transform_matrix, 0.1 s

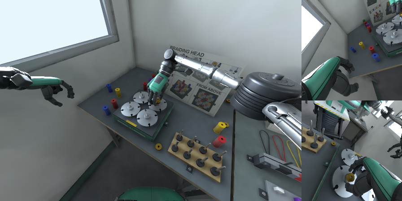R 534 -26 89, -1 1 -100, -73 68 1, 34, tips 15 22 124, 24 71 125, 6 71 125, -10 40 66, -22 39 59. L 467 389 156, 0 0 -100, -97 26 0, 38, tips 15 -20 124, 24 -73 125, 6 -73 126, -10 -40 66, -21 -39 60. Base. Head 1 36. Camera 156 2 468, 71 1 -71, 2 -100 0
right matrix: -0.679 -0.734 -0.005 0.534 -0.734 0.679 0.013 -0.026 -0.006 0.013 -1.000 0.089; gripper: 0.034; thumb: 0.015 0.022 0.124; index: 0.024 0.071 0.125; middle: 0.006 0.071 0.125; ring: -0.010 0.040 0.066; little: -0.022 0.039 0.059
left matrix: -0.256 -0.967 -0.005 0.467 -0.967 0.256 -0.001 0.389 0.002 0.004 -1.000 0.156; gripper: 0.038; thumb: 0.015 -0.020 0.124; index: 0.024 -0.073 0.125; middle: 0.006 -0.073 0.126; ring: -0.010 -0.040 0.066; little: -0.021 -0.039 0.060
base: 0.000 0.000 0.000
head: 0.017 0.628

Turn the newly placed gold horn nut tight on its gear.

right matrix: -0.662 -0.750 -0.006 0.534 -0.750 0.662 0.002 -0.028 0.003 0.006 -1.000 0.090; thumb: 0.016 0.023 0.124; middle: 0.006 0.070 0.125; ring: -0.010 0.040 0.065; little: -0.021 0.039 0.059
left matrix: -0.256 -0.967 -0.004 0.467 -0.967 0.256 -0.001 0.388 0.002 0.003 -1.000 0.157
head: 0.020 0.629
